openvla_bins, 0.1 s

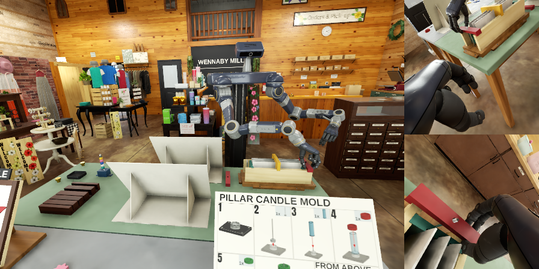R 564 170 994, 0 100 10, 99 1 -14, 22, tips 15 28 124, 24 65 125, 6 65 125, -10 43 56, -22 42 51. L 813 59 1273, -31 91 29, 54 -8 84, 38, tips 15 -21 124, 24 -73 125, 6 -73 125, -10 -41 66, -22 -39 60. Base. Camera 1446, -3 -95 -30

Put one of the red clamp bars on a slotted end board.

128 128 128 128 128 128 18 128 128 128 128 128 128 128 128 128 128 128 128 128 128 128 128 128 128 128 128 128 100 128 128 128 128 128 128 128 128 128 128 128 128 128 128 128 128 128 128
